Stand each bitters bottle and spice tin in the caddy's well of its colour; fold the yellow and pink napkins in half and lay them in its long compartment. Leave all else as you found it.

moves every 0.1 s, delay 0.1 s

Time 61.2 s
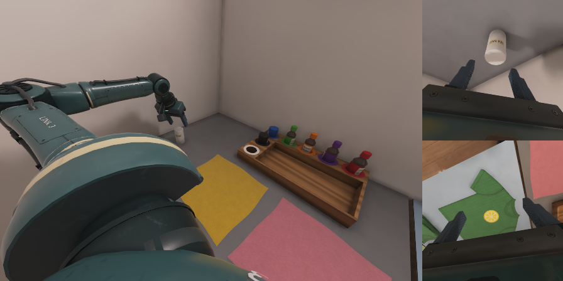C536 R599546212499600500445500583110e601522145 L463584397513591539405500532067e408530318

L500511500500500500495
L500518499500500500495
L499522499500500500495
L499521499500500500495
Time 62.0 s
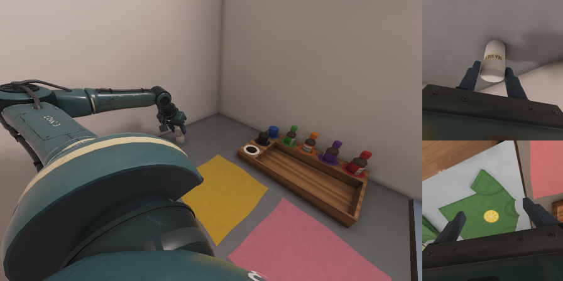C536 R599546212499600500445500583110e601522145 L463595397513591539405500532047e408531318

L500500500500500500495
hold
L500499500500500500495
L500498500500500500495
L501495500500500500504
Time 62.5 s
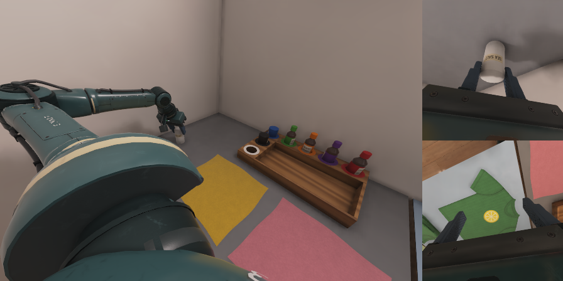C536 R599546212499600500445500583110e601522145 L462595397513591539405500532042e408531318

L504488499
L509481496500502500500
L524478491500504500500e503505506
L539479486500506500500e507505512
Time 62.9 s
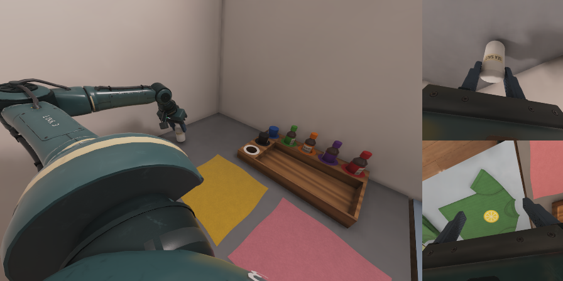C536 R599546212499600500445500583110e601522145 L464590396513591538406500533042e408530318

L550484482500507500500e512506519
L553490481500508500500
L555493481500508500500
L554495481500508500500
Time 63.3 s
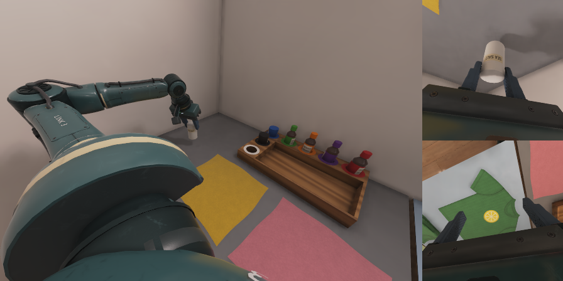C536 R599546212499600500445500583110e601522145 L483583390517591537409500542042e412533325

L553494480500508500500
L553494480500508499500
L554494481500508499500
L554494481500508500500
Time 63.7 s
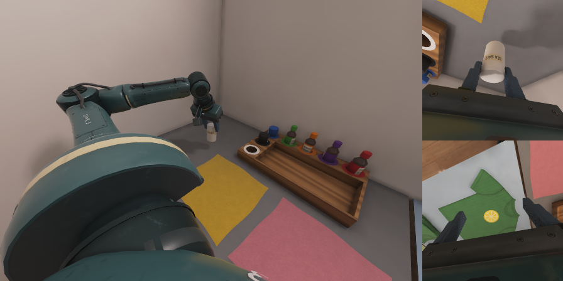C536 R599546212499600500445500583110e601522145 L506581382521591535415500552042e423538337

L554494481500508500500
L553494481500508500500
L552496481500508500500
L550499482500508499500e547513516
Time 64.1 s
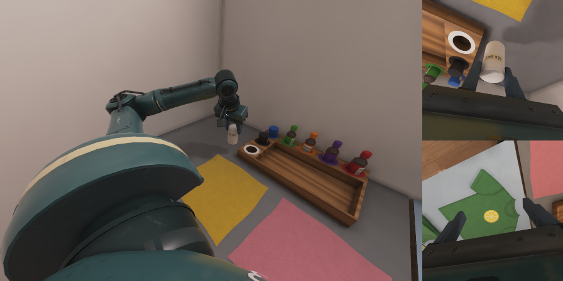C536 R599546212499600500445500583110e601522145 L528578373525591532421500561042e441546349

L539505486500506499500e536506510
L525509491500504500500e522505505
L511508496
hold
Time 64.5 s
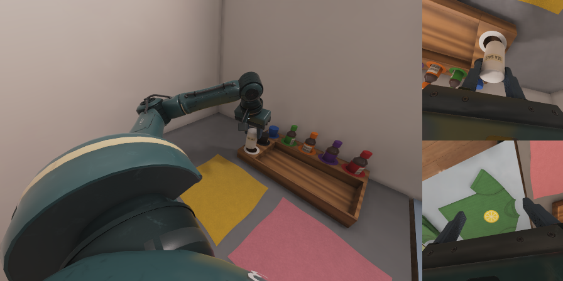C536 R599546212499600500445500583110e601522145 L545580367527591530427500568042e457550354

hold
hold
L501504501
L501508501
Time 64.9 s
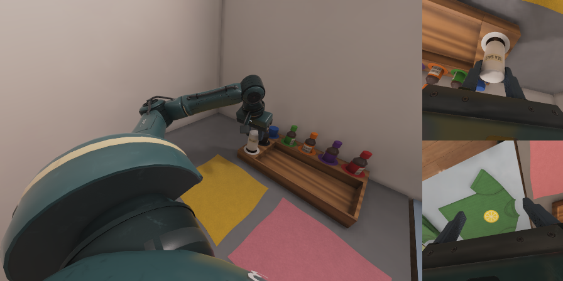C536 R599546212499600500445500583110e601522145 L545581367528591530427500569042e457551354

L501511501
L500512500
L500515500
L500518500
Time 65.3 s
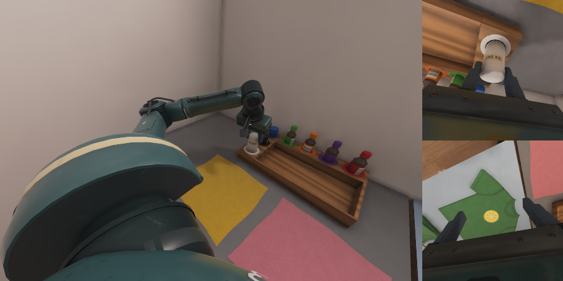C536 R599546212499600500445500583110e601522145 L546585367528591530427500569042e457552354

L499518500
L499514500
L500508500
hold
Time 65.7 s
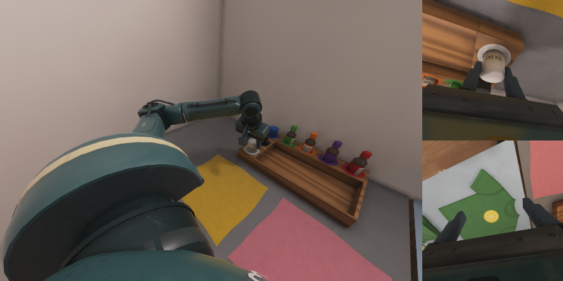C536 R599546212499600500445500583110e601522145 L546592367528591530427500569042e456554354

L500502500
hold
R500501501500500500460 L500502500500500500528
R498505504500502500500 L500501500
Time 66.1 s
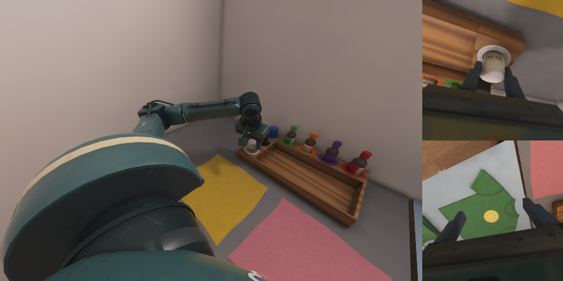C536 R599546212499600500445500583109e601522145 L546593368528591530427500569042e456554354

R496511508500506500500 L500498500
R493518514500510500500 L499488498500502500500
R491525520500513500500 L497480494499505501500
R489529523500515500500 L491479488499510503500
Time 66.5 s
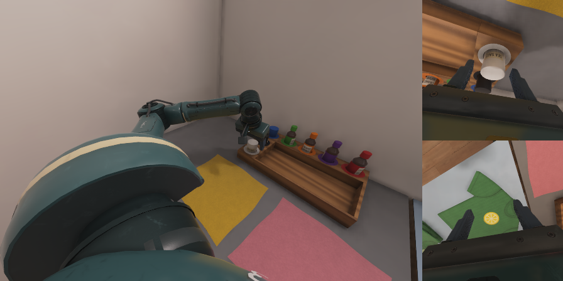C536 R597552217499600500454500589072e602523147 L545590367528591529428500570070e455553354

R489530524500515500500 L487483482499516504500
R488529524500515500500 L485490478500519505500
R488528525501516500500e507496521 L484495478500520505500
R487526525501516500500e507496522 L484500477499520505500
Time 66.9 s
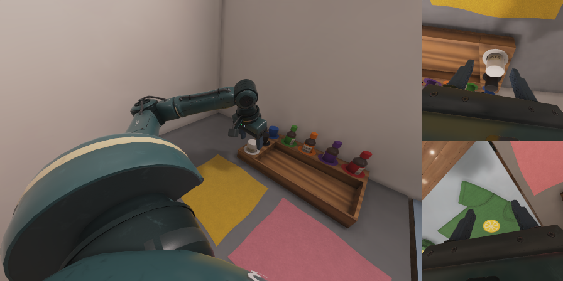C536 R592564227499600499474501597070e606523154 L540584359529593522446496584070e452550353

R487524524501516500500 L484501477499519505500
R486522524500516500500 L484503478499519505500
R486520525500516500500 L484503478499519505500
R486519526501516500500 L483503478499520505500
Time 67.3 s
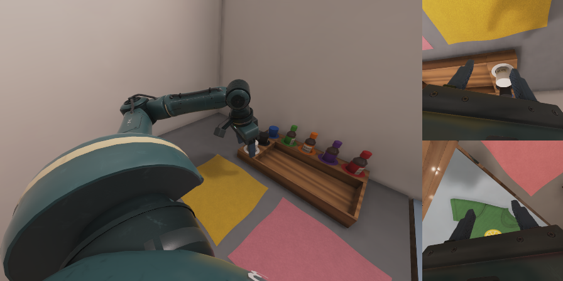C536 R586574237500600499497501600070e609521165 L533584350527595514472494596070e446548351

R486518525501516500500 L484503478499519505500
R485517525500516500500 L483503478499519505500
R485515526500516500500e501495533 L483504478499519505500
R485513525501516500500 L484504479499520505500
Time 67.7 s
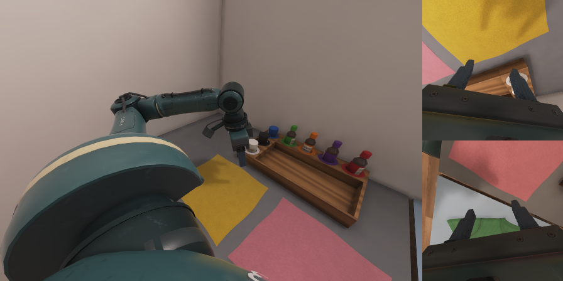C536 R580581248500600499520501598070e611521178 L526585341523597506500494600070e441546349

R485512525501516500500 L486504479499520505500
R484511526501516500500 L488503481499519506500
R483510525500515500500 L491504483500519505500
R483509526500516500500 L494505485500520505500
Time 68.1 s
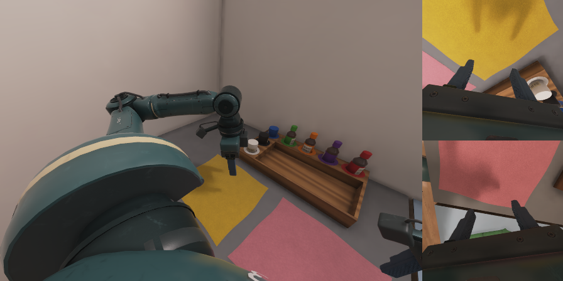C536 R574586258500600500542500591070e610520192 L521587333516599499528496596070e439545348

R484508526501516500500 L497505487500519505500
R484508526501516500500 L501505490501519505500
R484507525500515500500 L504506492501519504500
R483507526500516500500e488498530 L508507494501520504500e521507508
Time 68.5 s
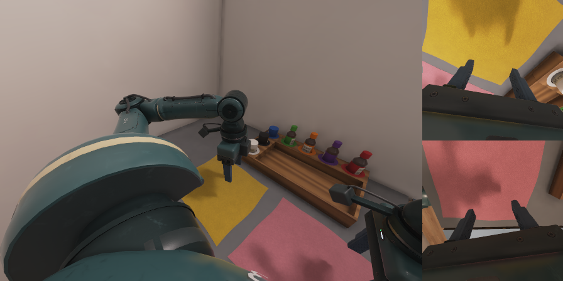C536 R567590269500600500562500579070e607520206 L520589327509600497554498584070e443548350

R483507526501516500500e487499529 L511507495502519504500
R484507524501515500500e487501527 L514506498503519504500
R485507522501514501500e487501524 L516507500502518503500
R488505518500511501500e489501519 L516506501502515503500
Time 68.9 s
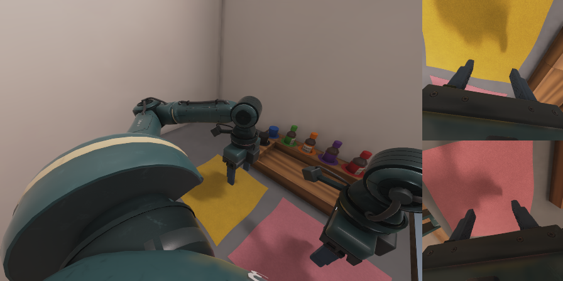C536 R560592279500600500577500563070e602520218 L525592326502600498575499566070e453551353

R491503513500507500500 L513504501502511502500
R496501506500504500500 L507502501
R499501502 L502501501
L500500500500500500500
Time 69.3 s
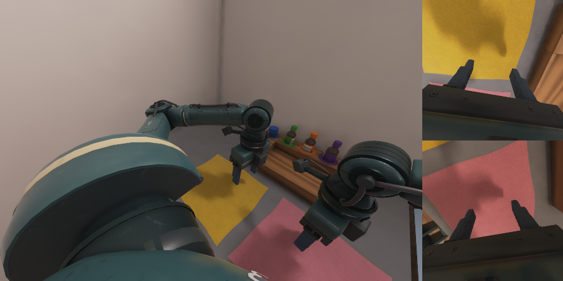C536 R557593284500600500583500555070e598520224 L529593326500600500583500556070e461554355

hold
hold
B499504503
B496511509
B494519516
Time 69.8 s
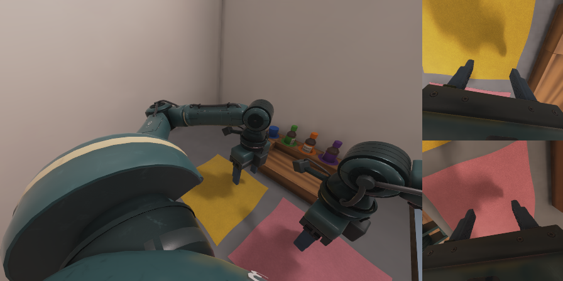C536 R557594284499600500583500555070e598520225 L529593326500600500583500556070e461554355

B491526521
B490531524
B489533526
B489532526
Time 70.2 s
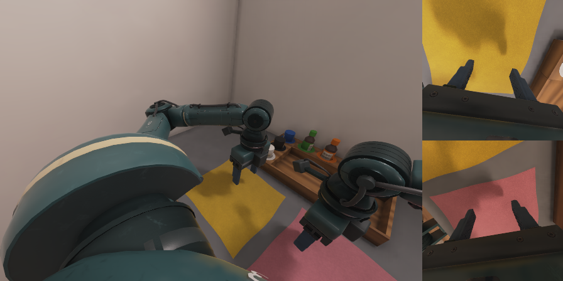C536 R557594284499600500583500555070e598520224 L529593326500600500583500556070e461554355

B490530524
B491526521
B493520517
B496512511
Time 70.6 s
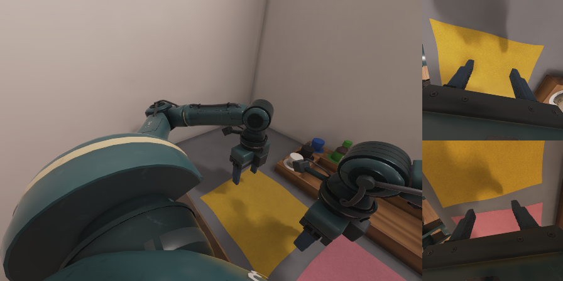C536 R557594284500600500583500555070e599520224 L529593326500600500583500556070e461554355

hold
hold
hold
hold
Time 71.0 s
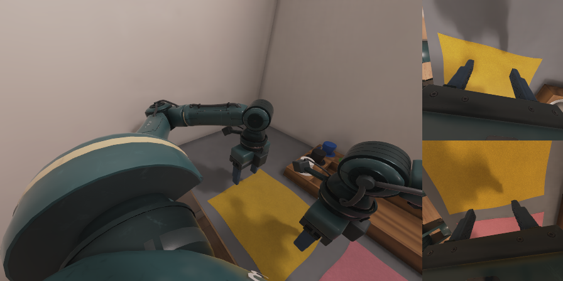C536 R557594284500600500583500555070e598520224 L529593326500600500583500556070e461554355

hold
R500502500 L500502500
R500508499 L499508501
R499515498 L498515501
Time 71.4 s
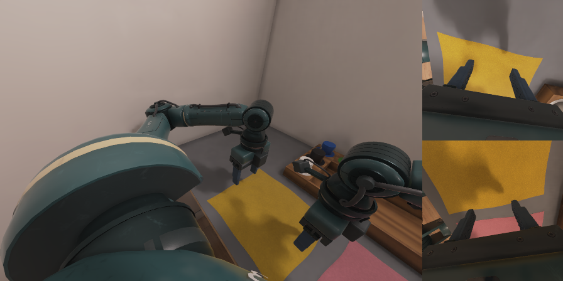C536 R557594284500600500583500555070e599520224 L529594326500600500583500556070e461554355

R499521497499501500500 L498521502499501501500
R499523498 L499523502
R500522499 L499522501
R500518500 L500518500
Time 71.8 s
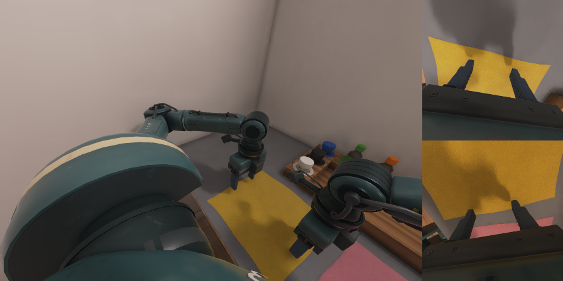C536 R557603283500600499584501555070e599524226 L528603327499600499584501555070e459556354

R500513499 L500513500
R500509500 L500509500
R500506500 L500506500
R500504500 L500504500
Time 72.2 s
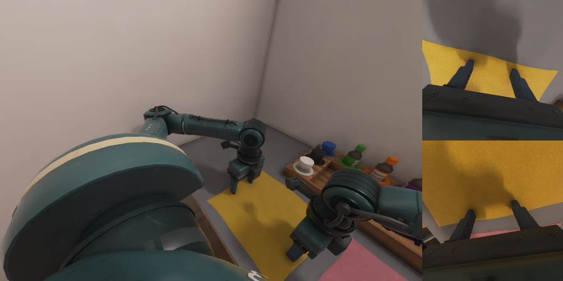C536 R557608283500600499584501554070e599527227 L528608327499600499584501555070e458557354

R500504500500500501500 L500505500
L500504500
hold
hold
hold
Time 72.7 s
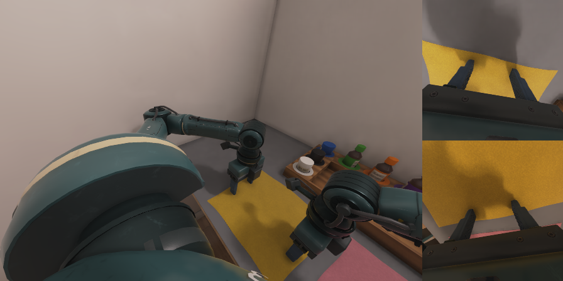C536 R557608283500600500584501554070e599528227 L529608327500600500584500555069e458557354

R500504500500500500495 L500503500499500500495
L500503500500500499500
R501504500500500500495 L499503500500501500495
hold
R502504500500500500495 L501503501500500500495
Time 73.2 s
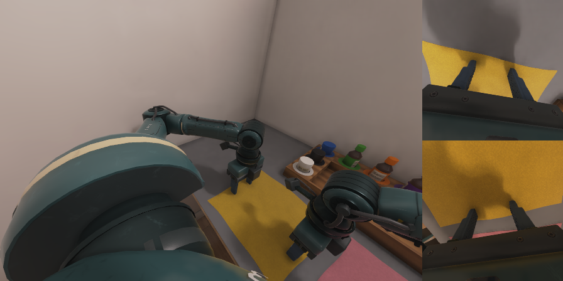C536 R557608283500600500584500555063e599528227 L528608327501600500584499555061e458557354

hold
R501504500500500500495 L500503501500500500495
hold
R501504500500500500495 L501503501500500500495
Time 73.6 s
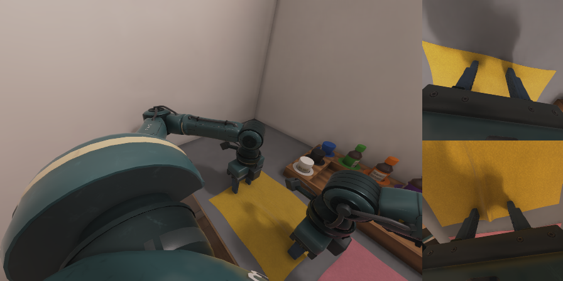C536 R557608283499600500584501555054e599528227 L528608327501600501584499554053e458557354

hold
R501504500500500500495 L500503500500500500495
hold
R501504500500500500495 L500503500500500500495
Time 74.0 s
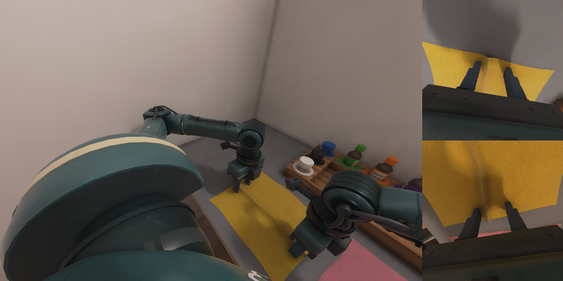C536 R557608283499600500584501555046e599528227 L528608327500600501584499554045e458557354

hold
R501504500500500500495 L500503501500500500495
hold
R501504500500500500495 L500503501500500500495
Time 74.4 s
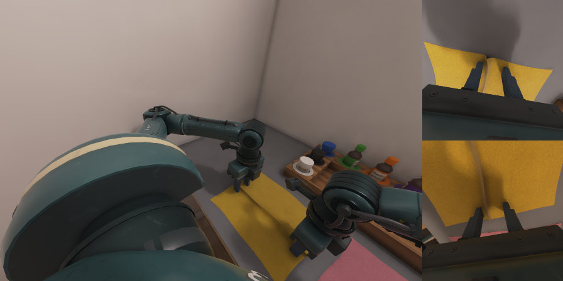C536 R557608283499600500584500555038e599528227 L528608327500600501584499554036e458557354

hold
R501504500500500500495 L500503501500500500495
hold
R501504500500500500495 L500503501500499500495
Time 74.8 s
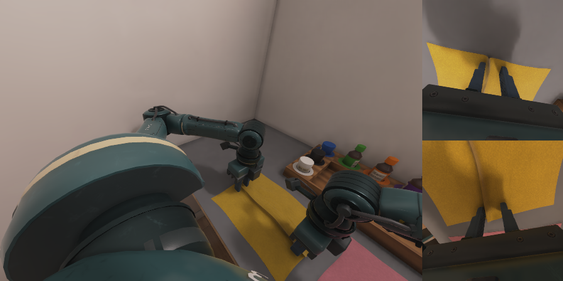C536 R557608283499600500584500555030e599528227 L528608327501600501584499554028e458557354

hold
R501504500500500500495 L500503501500500500495
hold
R501504500499500500495 L500503500500500500495
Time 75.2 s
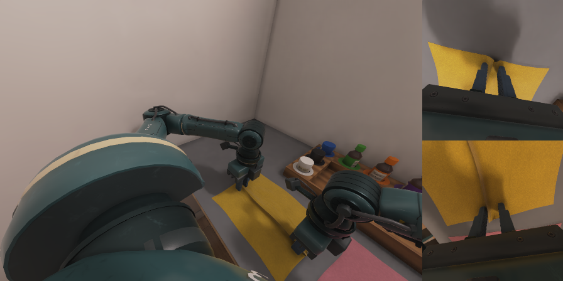C536 R557608283499600500584500555022e599528227 L528608327501600501584499555019e458557354

hold
R501504500500500499495 L500503500500500500495
hold
R502504500500500500495 L500503500499500500497
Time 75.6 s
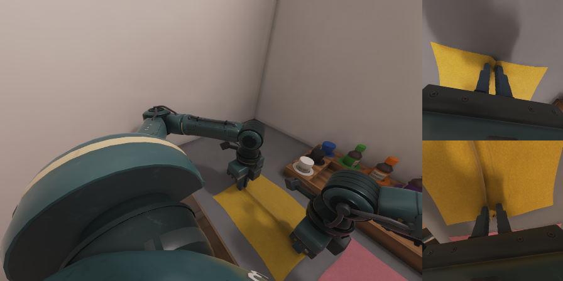C536 R557608283500600500584500555014e599527227 L529608327501600501584499555011e458557354

hold
R503504500500500500497 L499503500500500501497
hold
R502504500500500499497
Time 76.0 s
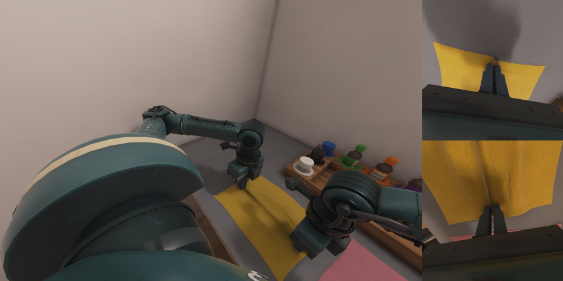C536 R557608283499600500584501555005e599528227 L529608327501600501584499555003e458557354

hold
hold
R501493499 L499493500
R501481499 L499481500
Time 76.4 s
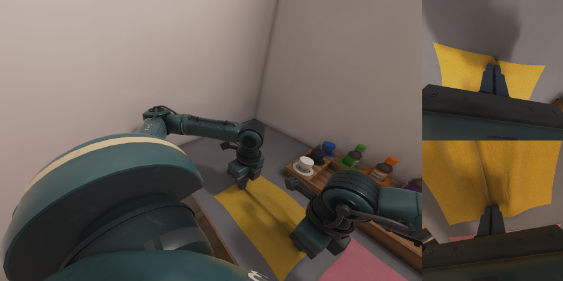C536 R557608283500600500584500555002e599527227 L529608327501600501584498555003e458557354

R501464499500500500504 L500464501500500500500
R500454499 L500453500
R502449499 L501449500
R506450497 L505451498
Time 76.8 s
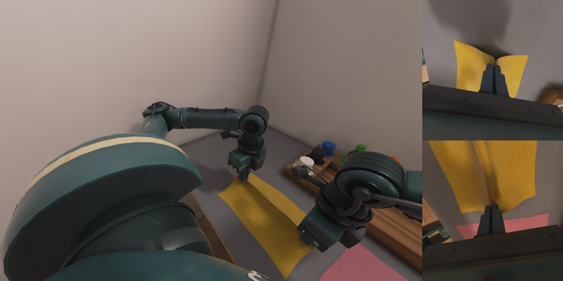C536 R557595283500600500584500555002e599521224 L528595327501600501584499555003e459554354

R518457491 L517458491e531482506
R532470484 L531470485e543476505
R543484479e508497480 L541483480e549473501
R547493478e516500463 L546494478e550475497
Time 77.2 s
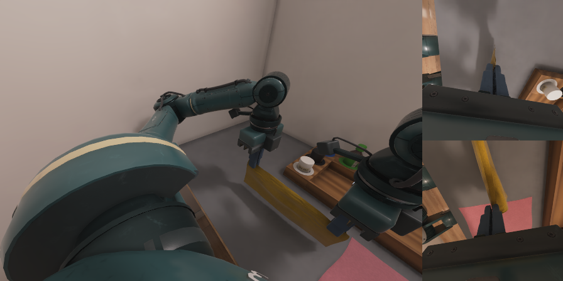C536 R564577279500600500584500555002e601514215 L535577323501600500584499555003e472546356

R548499477 L548499477e549480494
R549500476 L549501476e550482489
R548500478 L548501478e548486486
R549501481 L549502481e547492483
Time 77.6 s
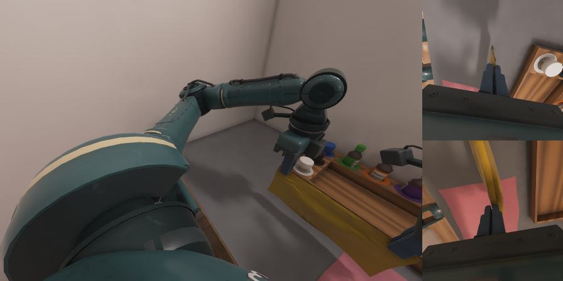C536 R583576270499600500584500555002e607516199 L554575314500600501584499555003e492538354

R550503488500500499500 L549505488500499499500e541498483
R549506497 L549508497e535500483
R545511510501500498500 L545513509500500498500
R540517519501500497500 L541518519501500497500
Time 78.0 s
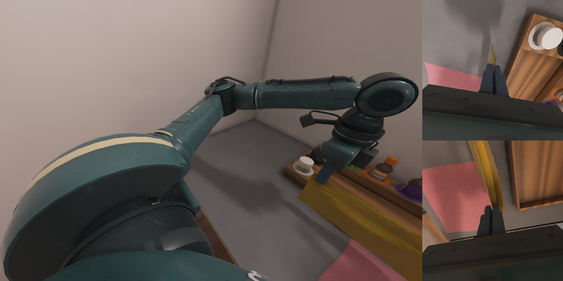C536 R604577265499600501583500555002e610520190 L574576309501600501583499555003e510535346

R535522523502500496500 L536525523502500496500
R531527522503500495500 L533530522503500496500
R527532520503500495500 L529535520503500495500
R525534519503500495500 L526537518503500495500
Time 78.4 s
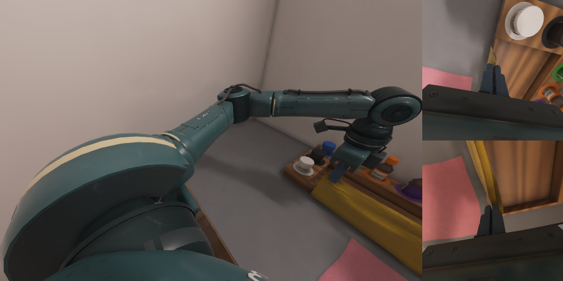C536 R619585272504600503583495555002e611525197 L590585316505600503583494555003e517539342

R524534519503500496500 L525537518503500496500
R525531518503500496500 L526534518503500496500
R524523518 L525527517
R524515518502500498500 L524519517501500498500
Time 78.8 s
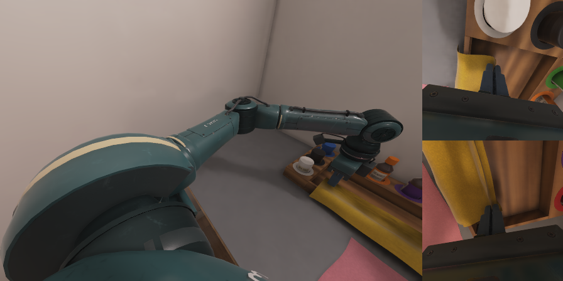C536 R630599279509599506583489555002e611533204 L600598323510599507583488555003e522546339

R523507518 L524511517
R523505518 L525507517
R522502516 L523505515
R519502514 L519503513
